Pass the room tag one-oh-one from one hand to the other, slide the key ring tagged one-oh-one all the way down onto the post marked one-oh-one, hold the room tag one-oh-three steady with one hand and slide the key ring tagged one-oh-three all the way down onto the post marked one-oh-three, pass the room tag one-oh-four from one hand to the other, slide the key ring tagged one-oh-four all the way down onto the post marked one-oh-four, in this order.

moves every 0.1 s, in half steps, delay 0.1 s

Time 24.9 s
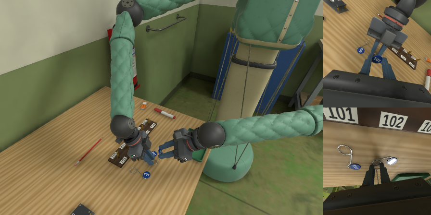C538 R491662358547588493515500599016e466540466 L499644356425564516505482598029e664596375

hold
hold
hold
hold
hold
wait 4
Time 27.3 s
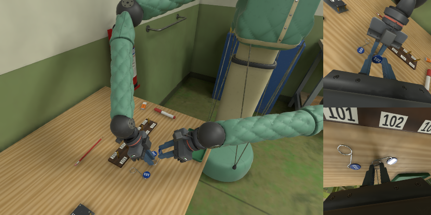C538 R491662358547588493515500599016e466540466 L499644356425564516505482598029e664596375

hold
hold
hold
hold
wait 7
R502508503 L504494502504498502500
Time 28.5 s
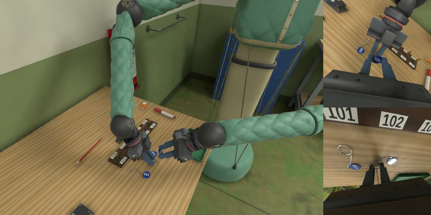C538 R491662358547588493515500599016e466540466 L499644356425564516505482598029e664596375

R502510503 L503494500511494505500
R502512503 L502496499520490510500
R502516503 L499494498525488514500
R502518503 L499494498528486514500
R502522503 L499494498529486516500
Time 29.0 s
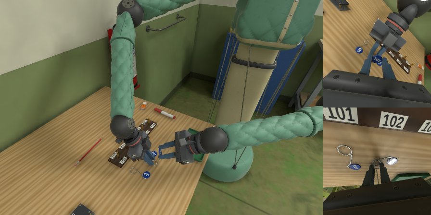C538 R491662358548588493515500599016e467541466 L499644356418554520499464593029e665601380

R502524503 L498494497530486518500
R502526503 L498496497529484516500
R502528503 L499494496529484516500
L501494494528486514500
L500496497521490512500
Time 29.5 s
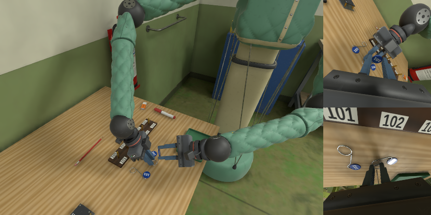C538 R491662358548587493515500599016e467541466 L498643355409536520494439579029e665609390

L499494498513494508500
L500496500508496504500
hold
hold
hold
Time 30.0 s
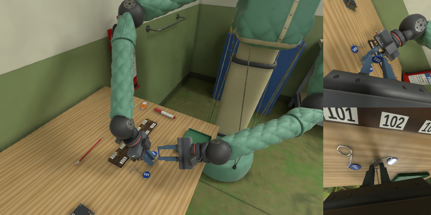C538 R491662358548587493514500599016e467542466 L498643354407531519494434575029e665611393

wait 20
L503496500
hold
hold
hold
hold
hold
hold
hold
hold
hold
hold
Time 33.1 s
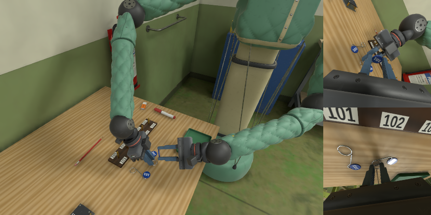C538 R491662358548587493514500599016e467542466 L498643354407531519494434575029e665611393

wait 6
L503494500
L503490500
L503490500
L503488500
L501488502
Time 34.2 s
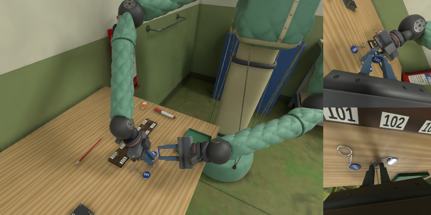C538 R491662358548587493514500599016e467542466 L498642354407531519493434575029e665611392

L500488500
L502486499
L503486500
L503488500
L503488500
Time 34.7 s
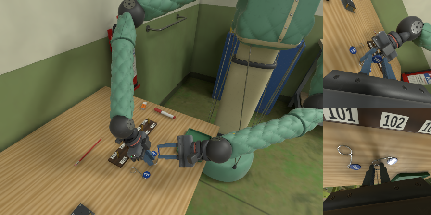C538 R491662358548587493514500599016e467542466 L498640354407532519493434575029e666611391

L503490500
hold
hold
hold
hold
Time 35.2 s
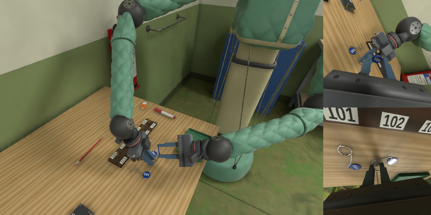C538 R491662358548587493515500599015e467541466 L498639354407531519493434575028e666610391

hold
hold
hold
hold
hold
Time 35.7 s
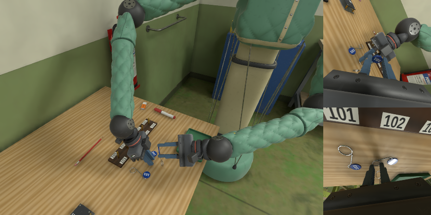C538 R491662358548587492514501599016e467542466 L498639354407531519494434575028e666610391

hold
hold
hold
hold
hold
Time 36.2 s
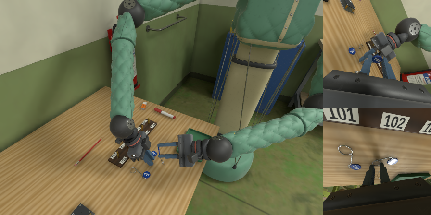C538 R491662358548587492514501599016e467542466 L498639354407531520494434575028e666610391

hold
hold
hold
hold
hold
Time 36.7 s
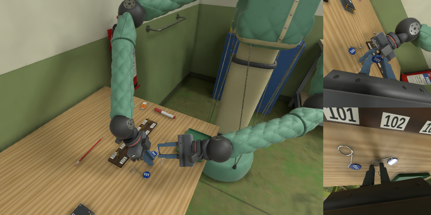C538 R491662358548587492514501599016e467542466 L498639354407531520494434575028e666610391

hold
hold
hold
hold
hold
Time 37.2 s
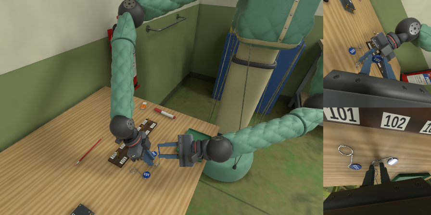C538 R491662358548587492514501599016e467542466 L498639354407531520494434575028e666610391

hold
hold
hold
hold
hold
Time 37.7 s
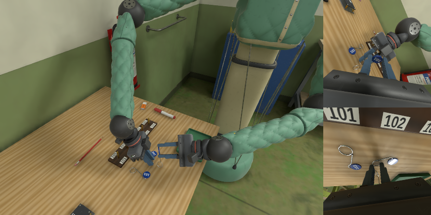C538 R491662358548587492514501599016e467542466 L498639354407531520494434575028e666610391

hold
hold
hold
R504514505 L503494500498502501500
R504502505 L506488501
R502480503 L508480501499506498500
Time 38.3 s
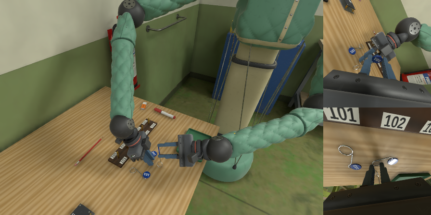C538 R491662358548588492514501599016e467541466 L498639354407531520494434575028e666611391

R500460503498500501500e496486498 L511470502497510500500
R494444499491498494503e494492509 L514460502497512500500
R490444497484498485505e496508515 L516456501497514500500
R485450496479496478500e500526517 L510454497496516501500
R483456493477494475504 L502460496496516501500
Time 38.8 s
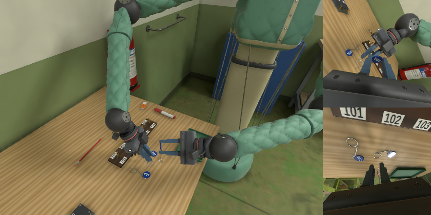C538 R489652357554583486514508599021e463538474 L500630354410532529502436577028e668606385

R480458492476494473500 L491464491497516500500
R479456491476496473503 L483466487497518500500
R481456491474496474500 L479468488496518501500
R481454494474494474503 L478466486496516501500
R481452494474494474500e522556496 L476468488497516500500
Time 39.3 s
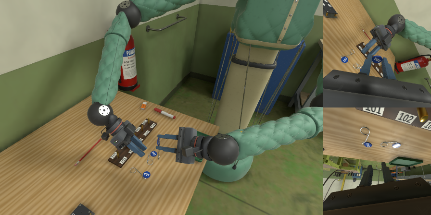C538 R483641354572565474512525596026e463545480 L497622351415533541513439578028e660600380

R479450495474496474503e526566491 L477468485496516501500
R479452498476496473500e531566488 L475468486496514501500
R478452496474494472503e537564476 L478470486497514500500
R481454494473494473500e539562465 L480474490497514500500
R481452494473496473503e541560458 L483478487496512501500
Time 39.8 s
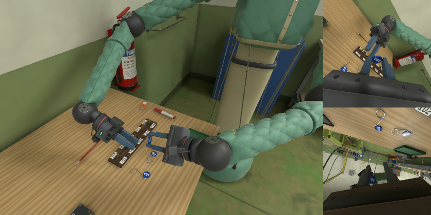C538 R477629353586538466516544588035e467557484 L489615347421534552525441577028e647589376

R482452496476496473500e544556451 L487482492498508501500
R488454497476494473500e549554442 L494484495498506501500
R500460493474496474500e553556440 L497488500
R513466491474500474500e553556444 L499490498499502498500
R529472489476502473500e555558450
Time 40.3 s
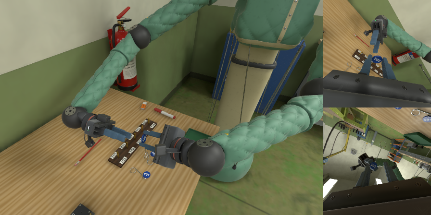C538 R472616350593504463527561575038e477573479 L485611345425535557531443576028e638582375

R539478486477502475500e558558450
R533486488483502483500e550546454
R523490494487502489500e541532458
R513494498493502493500e531518460
Re525510462
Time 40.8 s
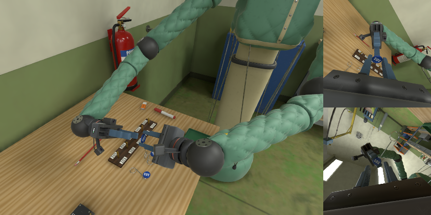C538 R478612348591483463538567564038e484583477 L485611344426535557531442576028e638581375

L502496503
R504496502e520506463
Re520506463
hold
hold
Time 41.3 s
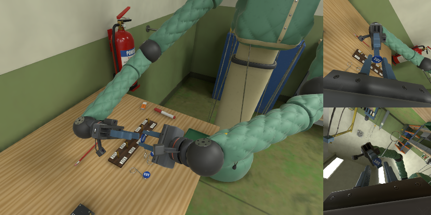C538 R478612347591481463540567563038e487586476 L485611345426536557531442576028e638581375

hold
hold
R513494498
R524492492500498500500e520506463
R532490489e529516459 L504494499
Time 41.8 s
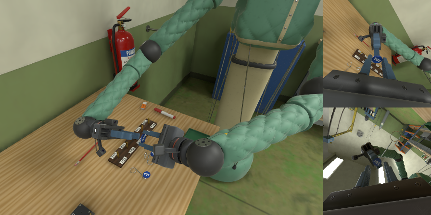C538 R479612347591481463540567563038e487587477 L485611345426535557531442576028e638581375

R533490488501498502500e533518461
R529492492e529514464
R523492494e523510466
R513492498
L502496503
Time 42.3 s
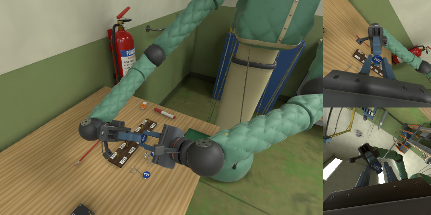C538 R486611344592482464538567564038e493593475 L485611344426535557531442576028e638581375

hold
R501496502498500501487
hold
R504496502500500500500
hold
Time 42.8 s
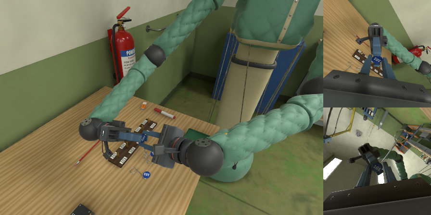C538 R486611344592482464538567564029e493592475 L485611345426535557531442576028e638581375

hold
R502496503500500500496 L504496502500500503500
hold
R503496500
L504494499
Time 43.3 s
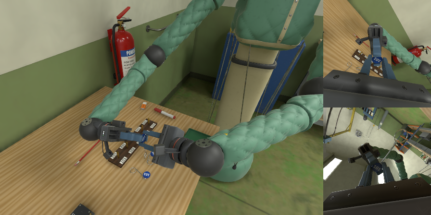C538 R486611344592482464538567564029e493592475 L485611345426535557531442576028e638582375

hold
hold
R502496503 L504496502500500500511
hold
hold
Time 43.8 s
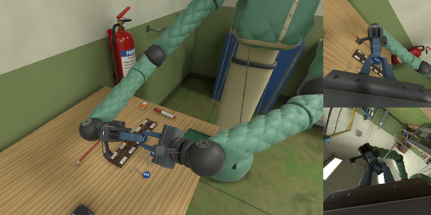C538 R486611344592482464538567564029e493593475 L485611344426535557531442575040e638582375

hold
L504494499
L511492495
R501496502 L522488489
R492498506 L531482482498498497500
